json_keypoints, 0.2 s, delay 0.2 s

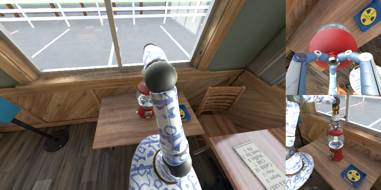R 555 38 395, 0 1 -100, -94 -35 0, 24, tips 0 -20 131, 18 9 131, -17 9 131. Base. Head -7 49. Camera 17 142 884, 66 -8 -75, -12 -99 0
{"arm": {"points": [555.4, 37.0, 515.3, 575.8, 45.7, 395.4, 534.9, 30.7, 395.3], "thumb": [0.0, -20.4, 130.8], "index": [17.6, 8.7, 131.3], "middle": [-17.4, 8.8, 131.3]}, "base": [0.0, 0.0, 0.000], "head": [-0.121, 0.849]}

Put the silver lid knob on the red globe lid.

{"arm": {"points": [556.6, 37.5, 518.0, 577.1, 47.7, 398.0, 535.8, 28.1, 398.0], "thumb": [0.0, -21.4, 130.9], "index": [18.6, 9.3, 131.6], "middle": [-18.7, 9.6, 131.6]}, "base": [0.0, -0.1, 0.000]}
